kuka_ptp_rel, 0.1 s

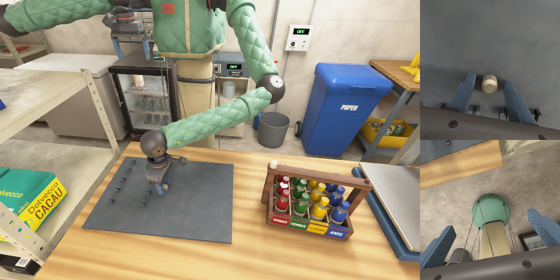R joints 79 43 -75 140 -90 101 -85, 488 -97 398, 0 0 -100, 0 -100 0, 110. L joints 52 27 -70 83 56 -86 136, 820 96 25, 0 0 -100, 100 -8 0, 44. Torso joints 919. Base. Camera 1276 360 643, -77 -14 -62, -18 98 -1

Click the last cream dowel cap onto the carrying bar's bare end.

L: PTP_REL {A1 0.02, A2 0.01, A3 0.01, A4 -0.06, A5 0.06, A6 -0.07, A7 -0.06}
L: GRIP(3.9)
